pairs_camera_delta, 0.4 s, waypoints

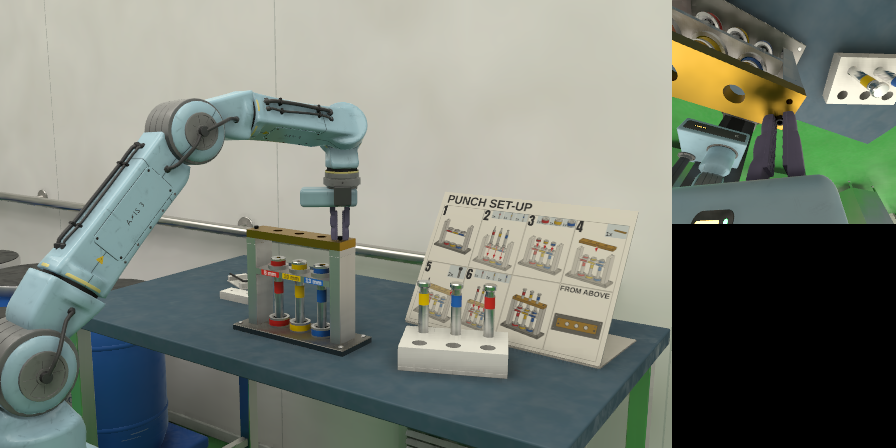R 12 17 1395, 1 98 18, 100 -1 2, 8. Base. Camera 497, 0 -98 -18

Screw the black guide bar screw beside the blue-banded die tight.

position x=-1 y=+2 z=-3 rotation rx=+0.2 ry=+49.0 rz=+9.2 grip=-8 | base forward=-1 left=+0 turn_left=+0.0
